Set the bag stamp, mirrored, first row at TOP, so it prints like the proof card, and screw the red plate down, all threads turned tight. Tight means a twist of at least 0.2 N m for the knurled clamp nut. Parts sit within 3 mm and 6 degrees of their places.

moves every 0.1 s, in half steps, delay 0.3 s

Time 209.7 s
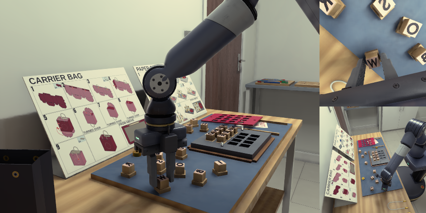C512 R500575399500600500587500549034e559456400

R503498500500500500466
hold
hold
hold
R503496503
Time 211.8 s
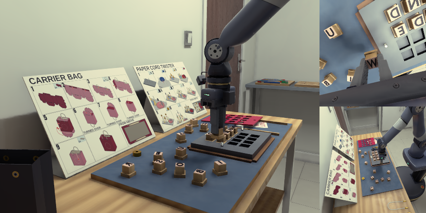C512 R544560451500600499569501572022e589436423

R581512598501484499500
R574522591501486499500
R555530567501490499500
R536532543501494499500
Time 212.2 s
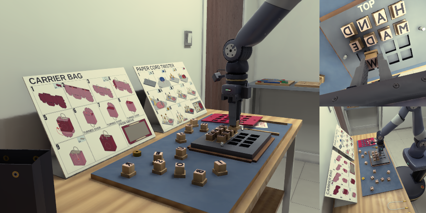C512 R562561473499600500561501579022e598436432

R517522522
hold
hold
hold
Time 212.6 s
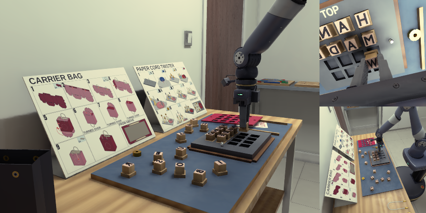C512 R573567486500600500555500583022e600440443

R500502500501500501500
R500506500
R501510499501500501500
R501510499
